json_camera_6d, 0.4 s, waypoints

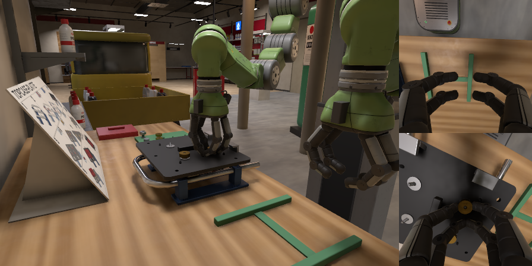R 23 43 643, 0 96 28, 79 17 -58, 19, tips 17 -18 146, 18 18 146, -18 6 145, -18 -3 145. L 239 79 414, 0 96 27, 47 24 -85, 24, tips 18 20 131, 18 -20 131, -18 -20 131, -18 20 130. Base. Camera 302, 0 -96 -28
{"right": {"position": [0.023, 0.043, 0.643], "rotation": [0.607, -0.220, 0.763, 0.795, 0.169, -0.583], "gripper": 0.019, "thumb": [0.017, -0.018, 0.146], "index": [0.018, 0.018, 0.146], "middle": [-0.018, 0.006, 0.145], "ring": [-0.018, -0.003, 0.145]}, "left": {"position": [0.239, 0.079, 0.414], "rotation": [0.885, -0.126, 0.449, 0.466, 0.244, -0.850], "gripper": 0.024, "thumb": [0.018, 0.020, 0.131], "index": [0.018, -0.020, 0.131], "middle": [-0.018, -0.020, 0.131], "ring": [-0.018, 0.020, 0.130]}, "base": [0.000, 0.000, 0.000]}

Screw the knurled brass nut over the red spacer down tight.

{"right": {"position": [0.022, 0.041, 0.644], "rotation": [0.673, -0.202, 0.712, 0.740, 0.190, -0.645], "gripper": 0.004, "thumb": [0.018, 0.016, 0.127], "index": [0.016, -0.028, 0.115], "middle": [-0.018, -0.036, 0.111], "ring": [-0.018, 0.038, 0.110]}, "left": {"position": [0.239, 0.079, 0.414], "rotation": [0.885, -0.126, 0.449, 0.466, 0.243, -0.850], "gripper": 0.024, "thumb": [0.018, 0.021, 0.130], "index": [0.018, -0.020, 0.131], "middle": [-0.018, -0.021, 0.130], "ring": [-0.018, 0.021, 0.130]}, "base": [0.000, 0.000, 0.000]}
